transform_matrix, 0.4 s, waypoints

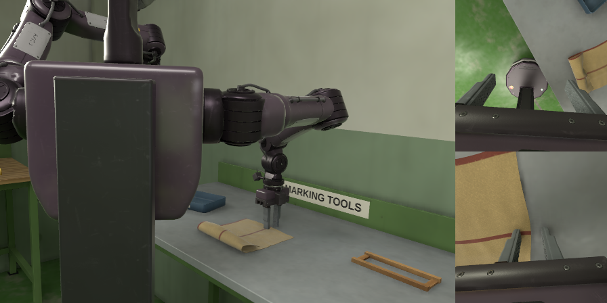R 503 -415 893, 0 0 -100, 52 -85 0, 32. L 512 -5 1203, 0 0 -100, 0 -100 0, 110. Base. Camera -711 -104 1326, 98 -13 -15, -12 -99 3
right matrix: 0.852 0.523 -0.002 0.503 0.523 -0.852 0.001 -0.415 -0.002 -0.002 -1.000 0.893; gripper: 0.032
left matrix: 1.000 -0.001 -0.001 0.512 -0.001 -1.000 0.002 -0.005 -0.001 -0.002 -1.000 1.203; gripper: 0.110
base: 0.000 0.000 0.000

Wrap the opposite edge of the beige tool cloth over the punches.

right matrix: 0.852 0.523 -0.001 0.495 0.523 -0.852 0.000 -0.402 0.000 0.000 -1.000 0.891; gripper: 0.000
left matrix: 1.000 -0.001 0.000 0.512 -0.001 -1.000 0.001 -0.005 0.000 -0.001 -1.000 1.203
